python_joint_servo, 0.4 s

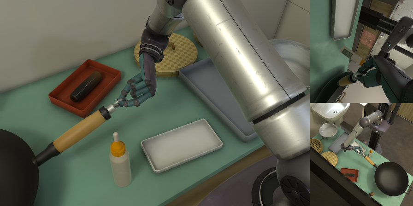R joints -2 64 -17 73 50 105 112, 509 102 1047, 1 94 -34, -97 -8 -25, 0, tips 15 43 123, 23 51 125, 6 50 125, -10 43 56, -22 42 51. Torso joints 840. Base. Camera 13 307 1620, 57 -36 -74, -52 -85 1
arm.servo_j([-0.034, 1.125, -0.297, 1.274, 0.865, 1.837, 1.955])
arm.gripper.move(0.000)
arm.move_thumb(0.015, 0.043, 0.123)
arm.move_index(0.023, 0.051, 0.125)
arm.move_middle(0.006, 0.050, 0.125)
arm.move_ring(-0.010, 0.043, 0.056)
arm.move_little(-0.022, 0.042, 0.051)
torso.move(0.840)
base.move(0.000, 0.000, 0.000)

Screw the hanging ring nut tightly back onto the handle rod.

arm.servo_j([-0.036, 1.113, -0.298, 1.282, 0.857, 1.818, 1.921])
arm.gripper.move(0.007)
arm.move_thumb(0.015, 0.033, 0.124)
arm.move_index(0.024, 0.062, 0.125)
arm.move_middle(0.006, 0.061, 0.125)
